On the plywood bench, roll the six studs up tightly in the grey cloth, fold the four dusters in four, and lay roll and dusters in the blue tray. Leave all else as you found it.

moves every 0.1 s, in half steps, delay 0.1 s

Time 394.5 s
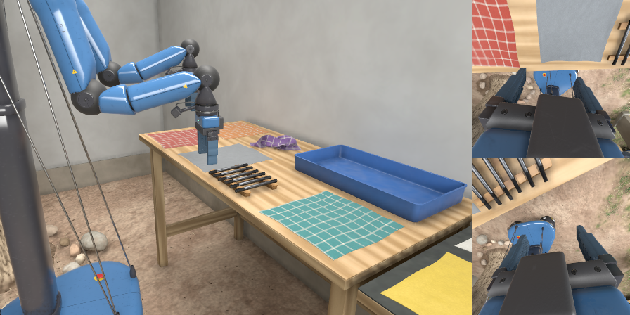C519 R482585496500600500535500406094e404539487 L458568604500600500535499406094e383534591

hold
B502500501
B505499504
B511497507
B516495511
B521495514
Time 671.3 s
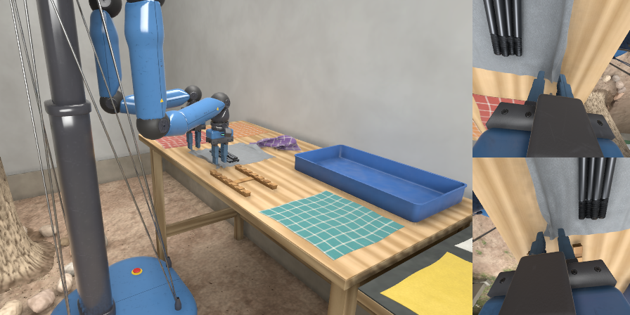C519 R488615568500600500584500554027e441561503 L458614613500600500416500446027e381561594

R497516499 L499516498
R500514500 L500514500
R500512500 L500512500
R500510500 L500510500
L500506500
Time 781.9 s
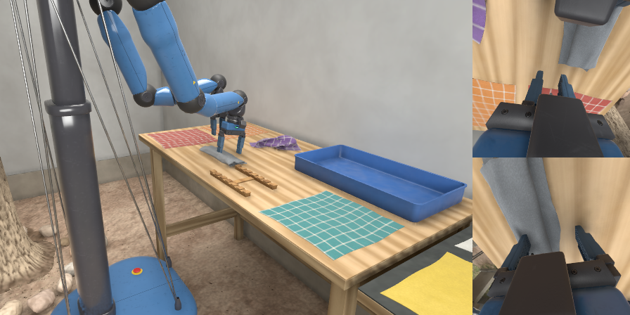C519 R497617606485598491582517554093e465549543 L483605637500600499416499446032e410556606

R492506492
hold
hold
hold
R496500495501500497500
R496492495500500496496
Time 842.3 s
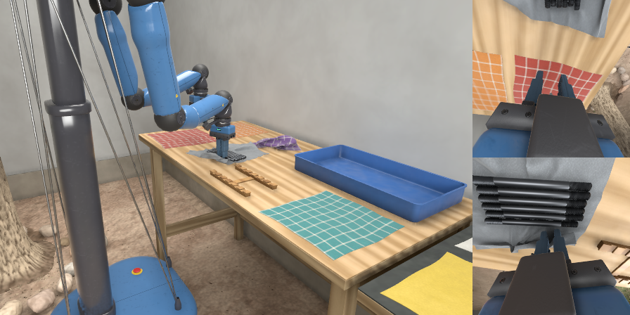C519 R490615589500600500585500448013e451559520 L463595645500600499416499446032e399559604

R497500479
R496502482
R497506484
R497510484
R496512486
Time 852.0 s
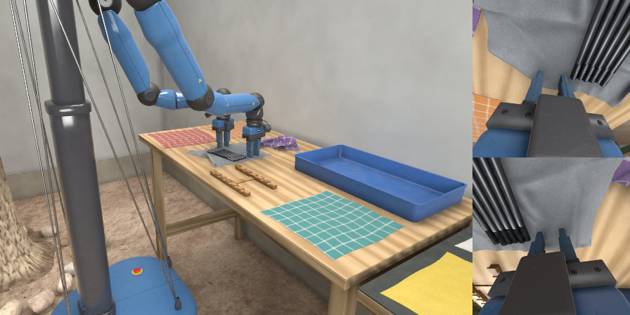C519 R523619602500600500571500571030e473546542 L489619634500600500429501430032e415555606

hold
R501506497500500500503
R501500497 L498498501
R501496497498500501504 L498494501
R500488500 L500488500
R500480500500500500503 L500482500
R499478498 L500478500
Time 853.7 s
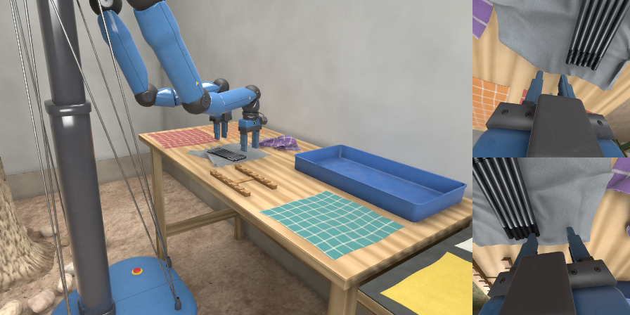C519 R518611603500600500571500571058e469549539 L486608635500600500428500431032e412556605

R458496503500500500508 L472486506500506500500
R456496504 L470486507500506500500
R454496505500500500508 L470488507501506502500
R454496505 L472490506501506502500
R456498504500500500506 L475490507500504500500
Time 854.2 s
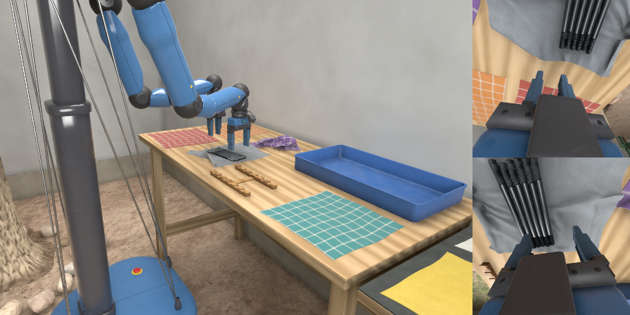C519 R507610604500600500571500571081e463552537 L479605636500600500424501435032e406558604

R460498504 L474492505500504500500
R464498503501500502504 L476492504500506500500
R470498502 L480494504
R475498502 L484496503500502500500
R486500502
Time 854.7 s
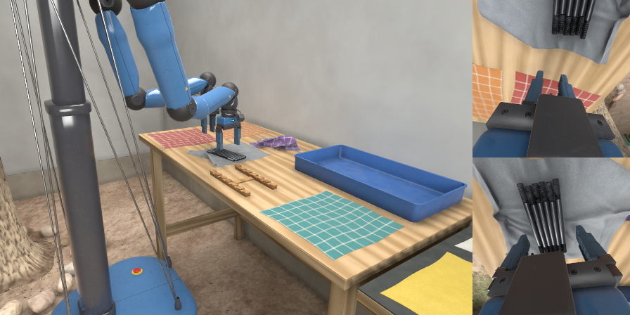C519 R495609605500600500571500571092e458554534 L472602638501600501421501439032e401559603

L498498501
hold
hold
R500504500
R499508498
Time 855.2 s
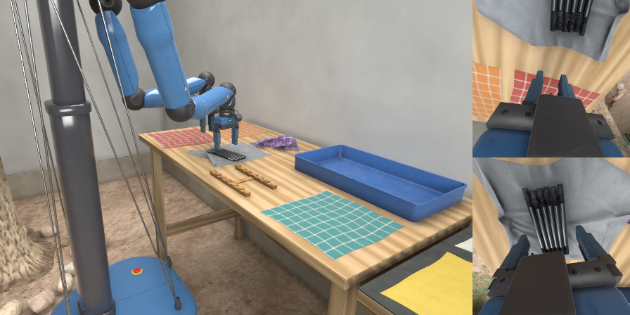C519 R494609605500600500571500571092e457554534 L471602638501600501421501439032e400559603

R499512498
R499516498
R497516499
R498516501
R500518500
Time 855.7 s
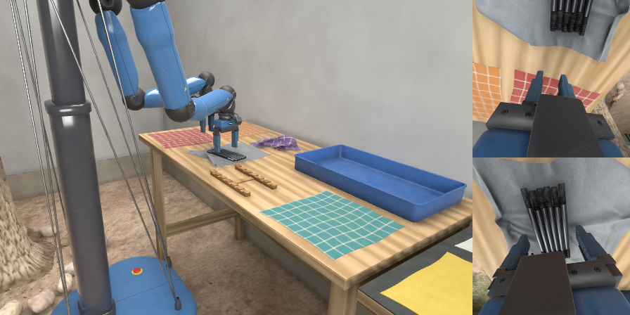C519 R493613605500600500571500571092e457554534 L471602638501600501421501439032e400559603

R499518498
R499514498
R498512501
R500508500
R500506500
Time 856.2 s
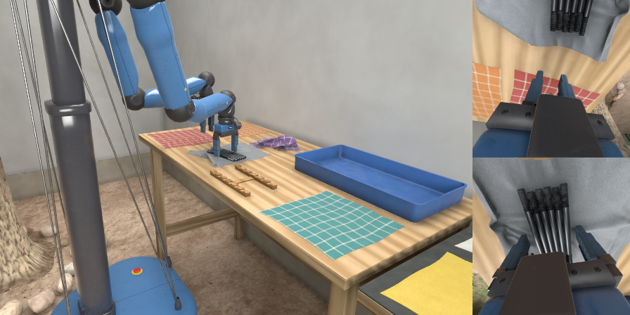C519 R493618605500600500571500571092e457554534 L471602638501600501421501439032e400559603

R500504500500500500497
hold
hold
R499498498500500500497
hold
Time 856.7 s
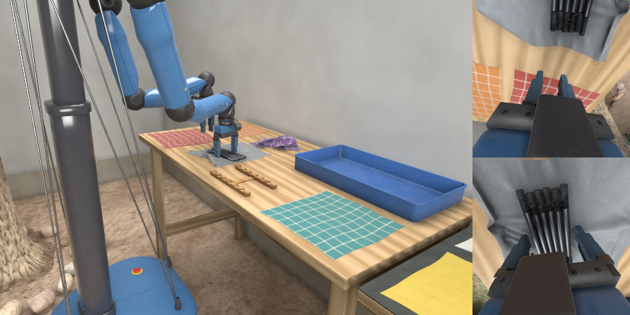C519 R493618605500600500571500571089e457554534 L471602638501600501421501439032e400559603

hold
R500500500500500500494
hold
hold
hold
R500500500500500500496
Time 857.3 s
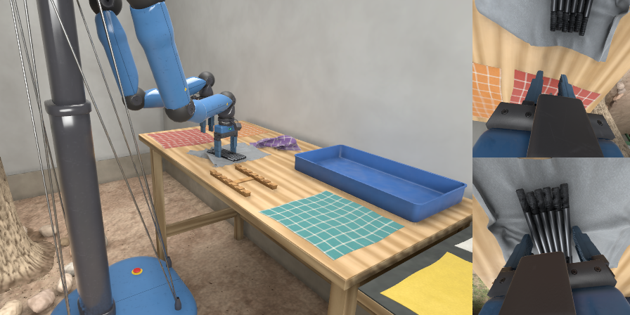C519 R493618605500600500571500571080e457554534 L471602638501600501421501439032e400559603

hold
R501498502500500500497
hold
hold
R502500499
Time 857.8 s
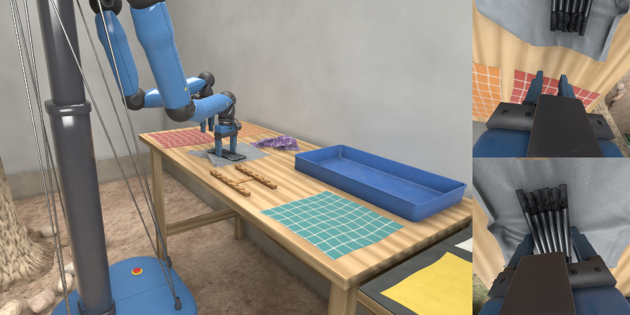C519 R493618605500600500571500571073e457554534 L471602638501600501421501439032e400559603

R503500501499502498500
hold
R502500504500502500503
R504500505
R504500505500504500500
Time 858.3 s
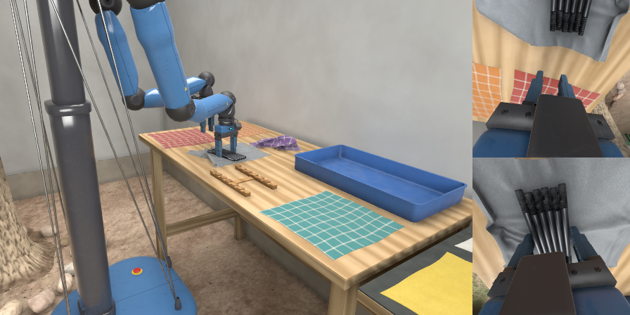C519 R494618605500600500571500570073e457554535 L471602638501600501421501439032e400559603

R505498507500504500500
R505498507500504500497
R505500507500506500500
R504500505500506500500
R504500505502504499500
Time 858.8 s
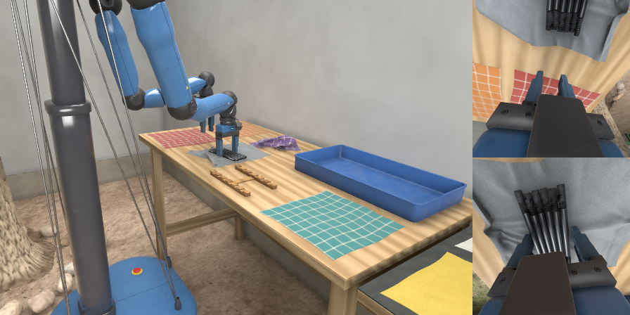C519 R495618607500600500574500567077e458553536 L471602638501600501421501439032e400559603

R505500507502504499500
R505500507500506500500
R505500507
R505498507500504500500
R505498507500504500500
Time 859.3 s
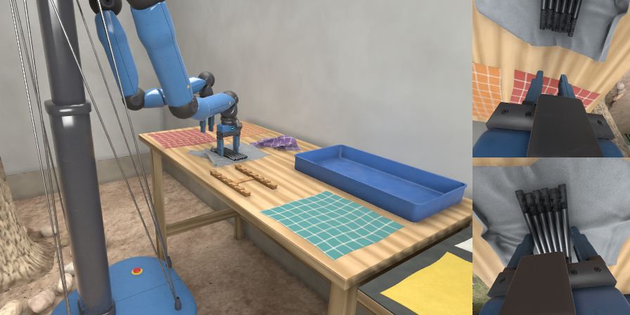C519 R496618608500600500577500564074e459552538 L471602638501600501421501439032e400559603

R504500505500504500500
R503500503500504500500
R503500503500504500500
R503500503
hold
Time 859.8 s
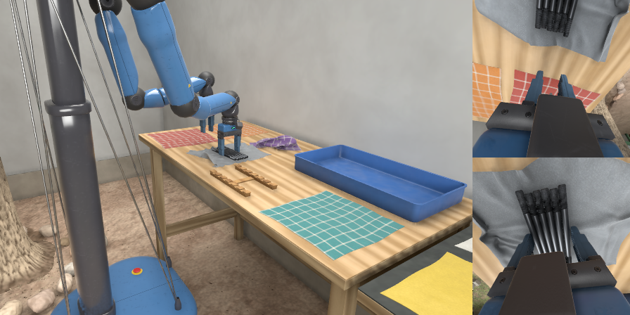C519 R497618609500600499580501561074e460552539 L471602638501600501421501439032e400559603

hold
hold
R501500502502500499506 L500500500500500500497
hold
hold
hold
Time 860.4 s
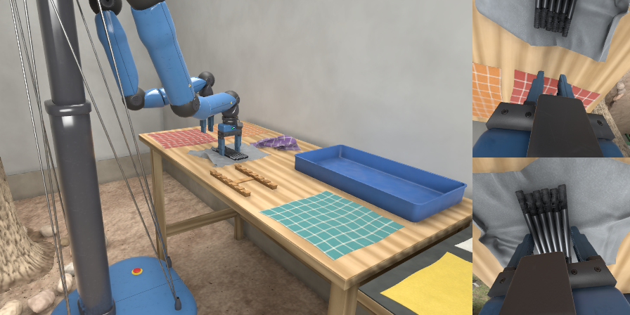C519 R497618610500600500580500560075e460551539 L471602638501600501421501439029e400559603

hold
hold
R499498498500500500504 L500500500500502500497
hold
R499498498 L500502500500500500496
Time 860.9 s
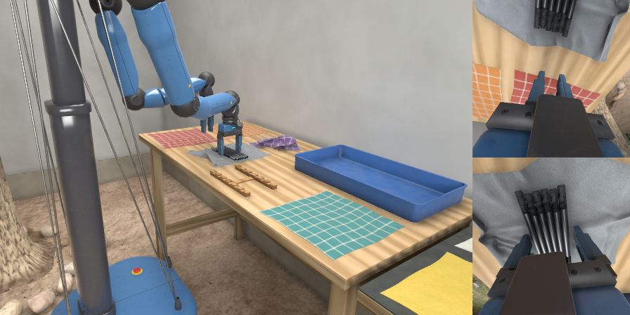C519 R497618610500600500580500560084e460552539 L471602638500600501420501440026e400559603

R500496500
R500490500 L499502498500500500496
R500484500 L499502498
R499482498 L500502500500500500497
R500480500 L500502500
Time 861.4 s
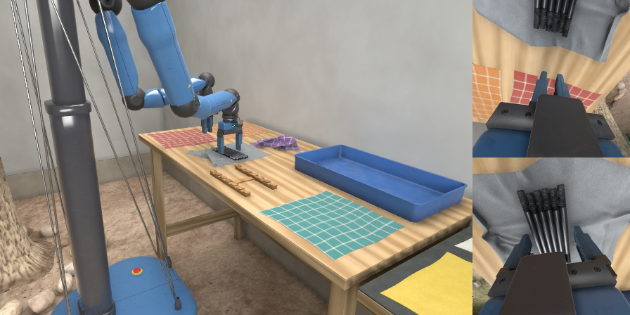C519 R497616610500600500580500560084e460552539 L471603638500600501420501440015e400559603

R500482500 L500502500
R500484500 L501504497
R501488497500500500497 L502506495500500500495
R502492495 L502506490
R505494487500500500492 L505506487
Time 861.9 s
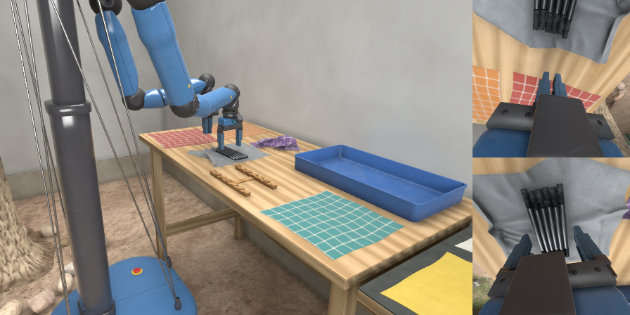C519 R498611609500600500580500560083e460552539 L471604637500600501420501440010e400559603

R508494479 L507506486
R512494473500500500492 L507508486
R514494468 L508508483
R514496463500500500490 L507510482498500501496
R515496460 L507510482
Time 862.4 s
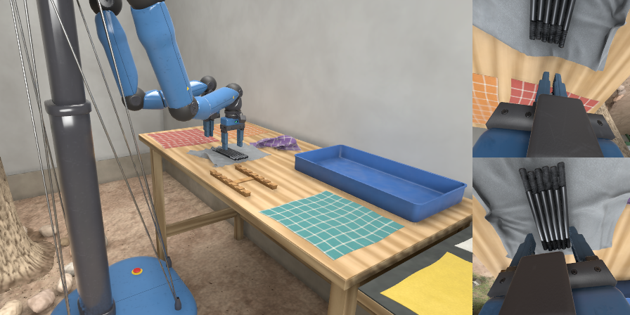C519 R501610602500600501580500560061e460554534 L473606633500600500420500440010e400559602

R517496460498500501491 L508510483500500500490
R519498459 L506510484
R517498460499500498491 L505510487
R515498460 L505510487
R515496465500500500494 L504510489
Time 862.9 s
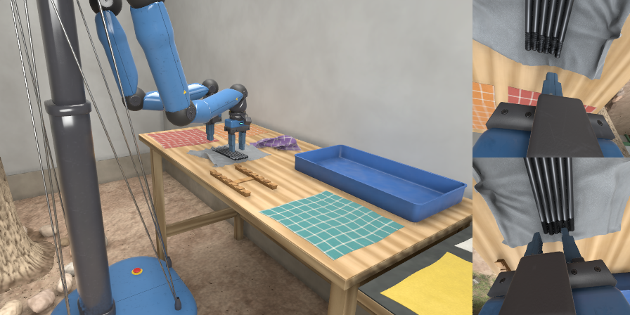C519 R505609591500600500580500560040e458556527 L475609629500600500420500440000e400559601

R511498471 L503512492
R508498479 L501512497
R507500486 L500512500
R505500491 L500514500
L500516500
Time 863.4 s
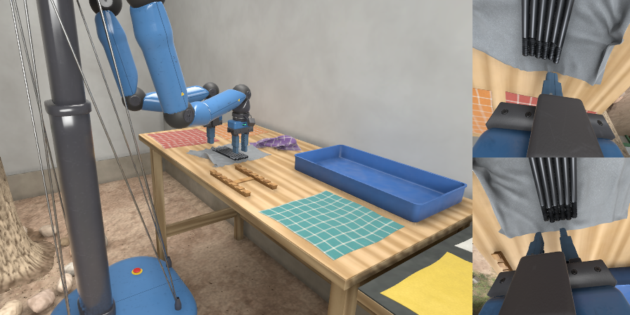C519 R508609585500600500580500560034e458557523 L476613627500600500420500440000e400559601

R499500498500500500497 L500516500
R500502500500500500497 L500514500
R500504500 L499512498
L499510498
L500506500
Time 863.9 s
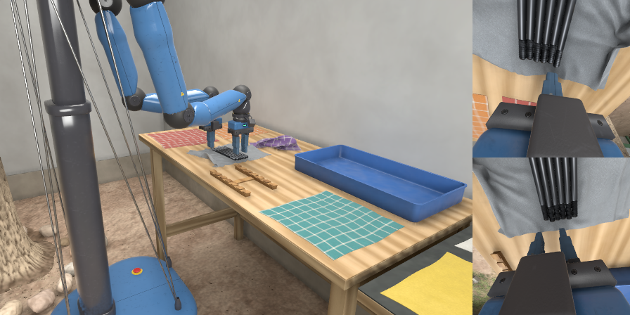C519 R508609585500600500580500560031e458557523 L476617627500600500420500440000e400559601

hold
L498500501
hold
L500500500
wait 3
L502500499
L504500498
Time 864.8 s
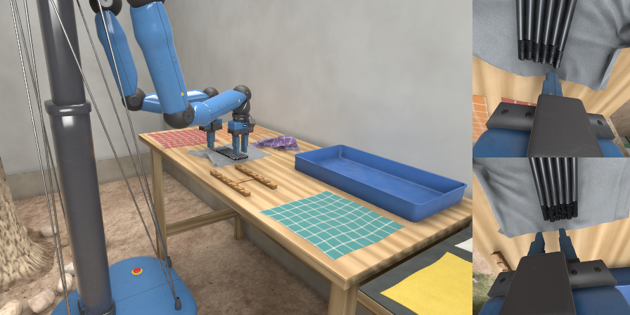C519 R508610585500600500580500560031e458557523 L476618627500600500420500440000e400559601

L505500496
L507500495
L507500495
L506500493500502500500
L506500493
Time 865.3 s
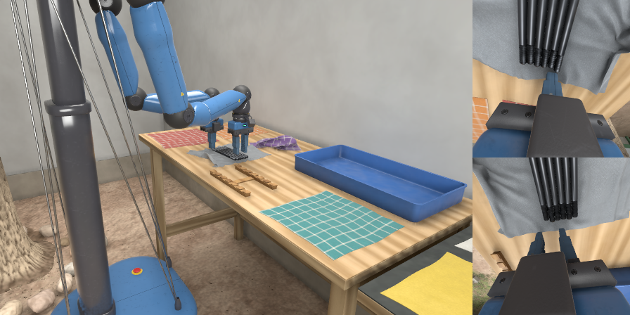C519 R508610585500600500580500560031e458557523 L477618626500600500420500440000e401559601

L506498493
L507498490
L507500490
L509500490
L509500490
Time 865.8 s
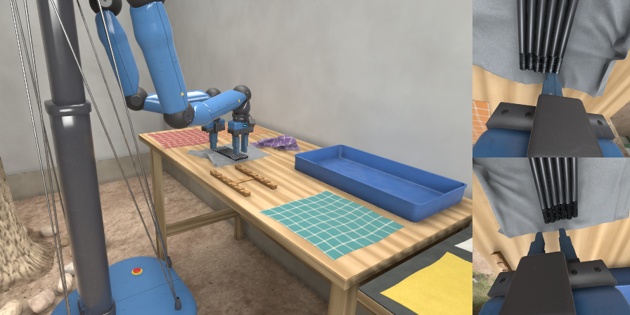C519 R508609585500600500580500560031e458557523 L479618624500600500420500440000e402559600

L508500488
L506500489
L507498490
L509498490
L509500490
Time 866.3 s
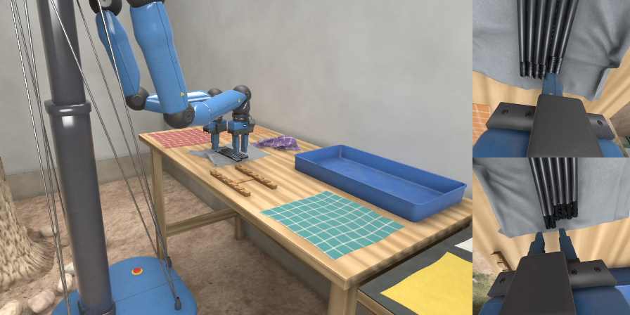C519 R508609585500600500580500560031e458557523 L481618621500600500420500440000e404558600

R500500500 L507500490
L505500491
L505498491
L504498494
L505500496
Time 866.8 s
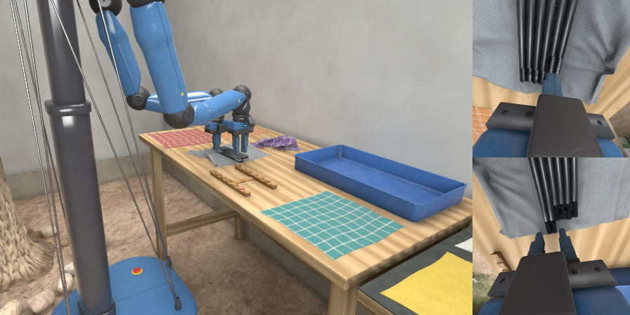C519 R508610585500600500580500560031e458557523 L483618619500600500420500440000e405558600

L503500497
hold
L500498500
L498496501
L497492503
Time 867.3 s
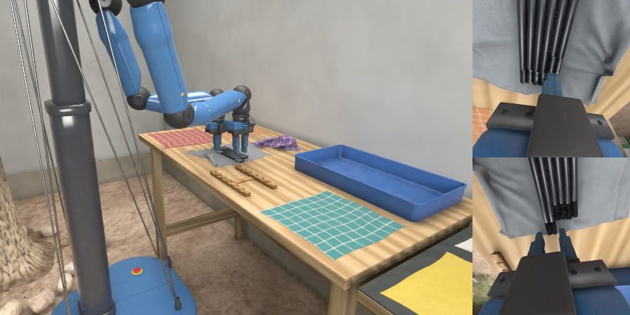C519 R508610585500600500580500560031e458557523 L483618618500600500420500440000e405558600

L494492507
L493488510
L493484510
L492480512
L489478516
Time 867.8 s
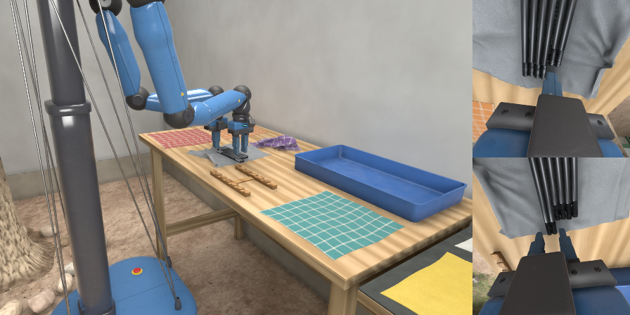C519 R508610585500600500580500560031e458557523 L482614620500600500420500440000e405558600

L490474517
L488474518
L488474518
L490476517
L491480515
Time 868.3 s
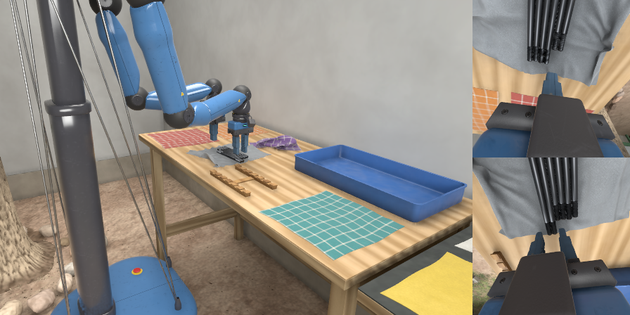C519 R508610585500600500580500560031e458557523 L479607625500600500420500440000e403558601

L492484512
L496490506
hold
hold
hold
R500504500
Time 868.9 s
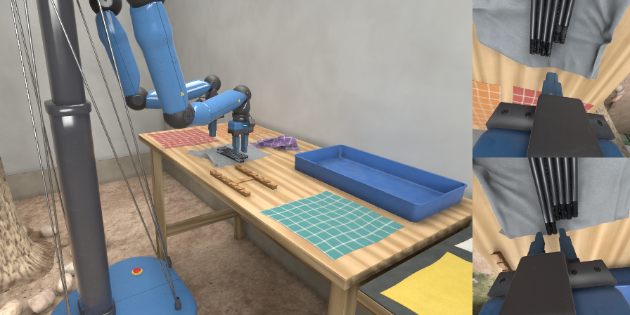C519 R508610585500600500580500560031e458557523 L478605627500600500420500440000e403558601

R498508501
R498510501
R498512501
R499514498
R499516498
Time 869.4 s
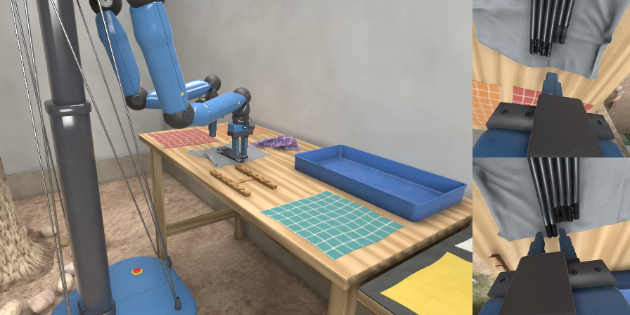C519 R508612585500600500580500560031e457557523 L478605627500600500420500440000e403558601

R498518501
R498518501
R498516501
R500512500
R499510498
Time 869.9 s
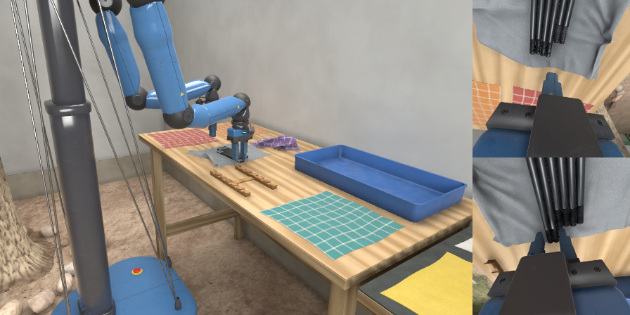C519 R508617585500600500580500560031e457557523 L478605627500600500420500440000e403558601

R499508498
R498504501
hold
R500500500
hold
R500500500500500500496
hold
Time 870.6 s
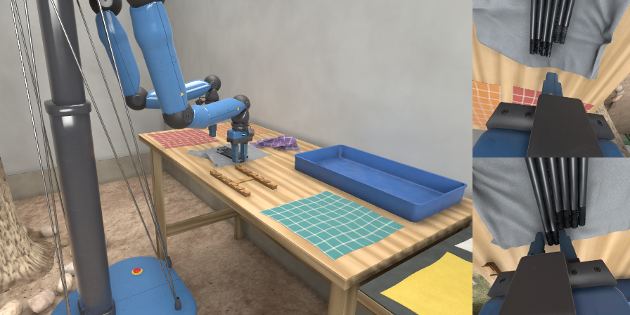C519 R508619585500600500580500560031e457557523 L478605627500600500420500440000e403558601

R500498500500500500494
hold
hold
hold
hold
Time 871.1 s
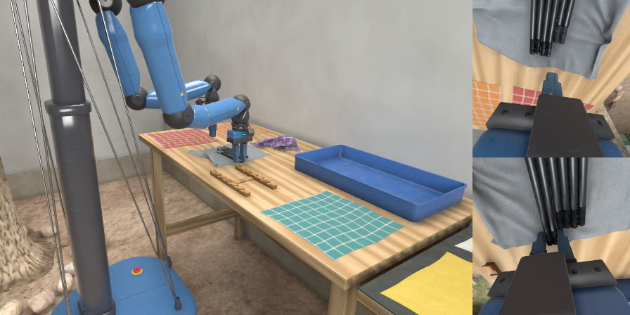C519 R508619585500600500580500560025e457557523 L478605627500600500420500440000e403558601

hold
R500500500500500500490
hold
hold
hold
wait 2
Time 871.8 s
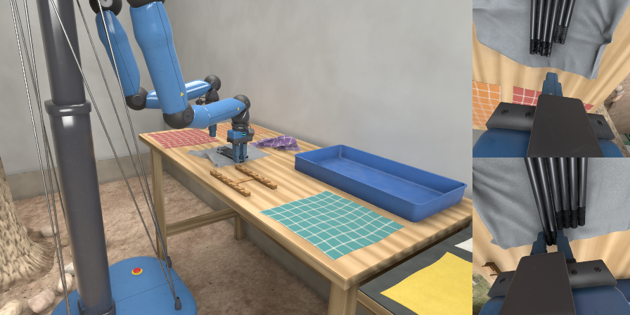C519 R508619585500600500580500560023e457557523 L478605627500600500420500440000e403558601

hold
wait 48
R500494500
R500490500
R498486501
R500484500
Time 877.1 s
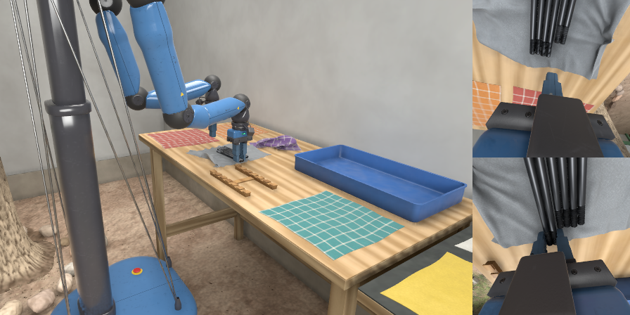C519 R508618585500600500580500560023e457557523 L478605627500600500420500440000e403558601

R500482500
R500480500
R500482500
R500484500
R498488501
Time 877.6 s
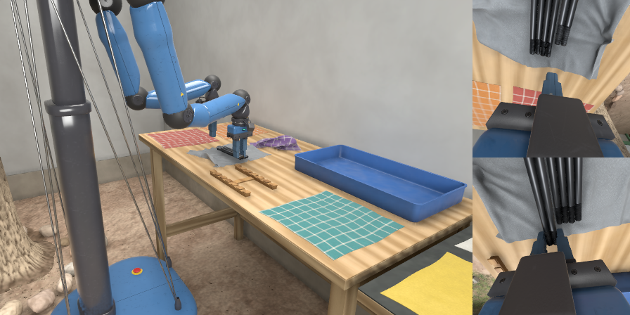C519 R508613585500600500580500561023e457557523 L478605627500600500420500440000e403558601

R499492503
hold
R502496504
R502498510
R504498514
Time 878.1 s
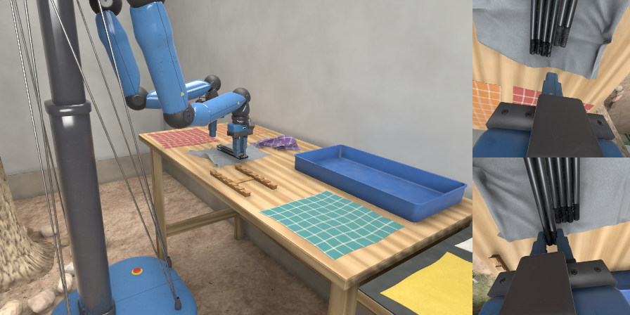C519 R508612586500600500580500560023e457557523 L478605627500600500420500440000e403558601

R505500515
R504500520
R505498522
R505498522
R505500522
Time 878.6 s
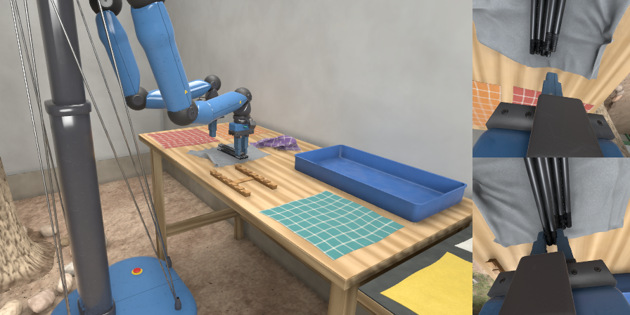C519 R509613591500600499580500560023e460556527 L478605627500600500420500440000e403558601

R505500522
R504498520
R504498518
R504500514
R503498512
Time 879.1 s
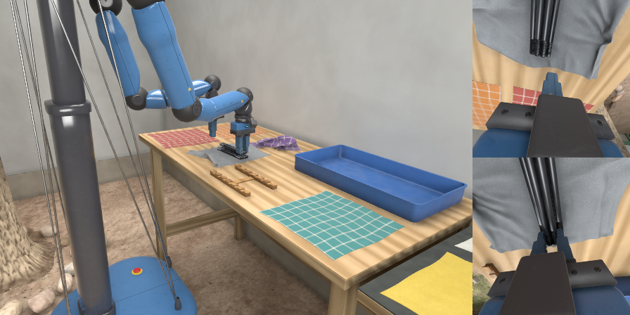C519 R511613596500600499580500560023e463554532 L478605627500600500420500440000e403558601

R501498508
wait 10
R500496500
hold
hold
hold
hold
hold
hold
hold
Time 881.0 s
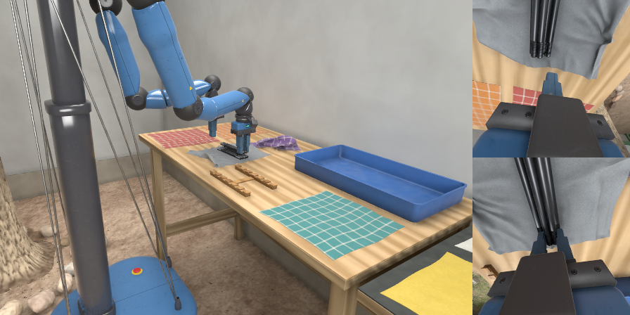C519 R511613597500600500580500560023e464553533 L478605627500600500420500440000e403558601

hold
hold
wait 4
R500500500
hold
R499502498
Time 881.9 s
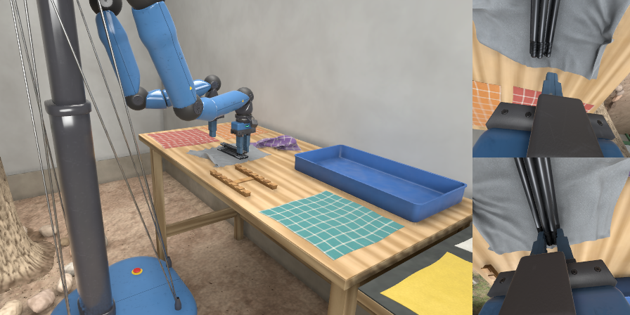C519 R511613597500600500580500560023e464553533 L478605627500600500420500440000e403558601

R499502498
R499504498
R500504500
R500504500
R500502500
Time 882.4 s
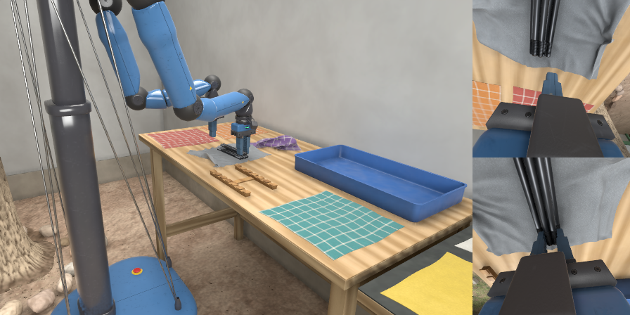C519 R511615597500600500580500560023e464553533 L478605627500600500420500440000e403558601

R500502500
hold
hold
hold
R497498499500500500505
